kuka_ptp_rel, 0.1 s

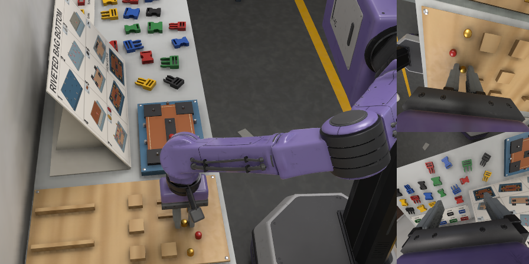R joints 141 12 12 71 7 -86 32, 597 -266 1104, 0 0 -100, 0 100 0, 94. L joints 115 56 40 98 82 71 107, 504 341 871, 0 0 -100, 100 7 0, 20. Torso joints 770. Base. Camera 510 1043 1848, -3 -70 -71, -100 4 1

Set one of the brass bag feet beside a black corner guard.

L: PTP_REL {A1 0.02, A2 0.03, A3 -0.01, A4 -0.02, A5 0.01, A6 0.02, A7 -0.06}
L: GRIP(0.0)
